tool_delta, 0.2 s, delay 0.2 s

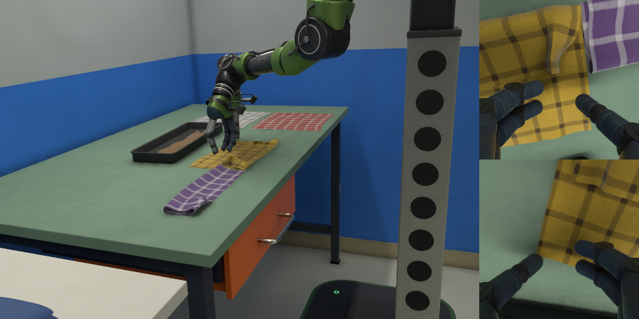R -38 367 1580, 0 100 0, -3 0 -100, 32, tips 0 -25 145, 12 24 147, -12 24 147. L -73 350 1325, -3 99 -10, -61 -10 -78, 33, tips 0 26 146, 12 -24 146, -12 -24 147. Base. Camera 1204, -1 28 96, 100 5 0

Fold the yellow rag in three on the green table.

R500500500500500500501t500500500i500500500m500501500 L451523500507498508499t500500500i500499500m500500500 B500500500
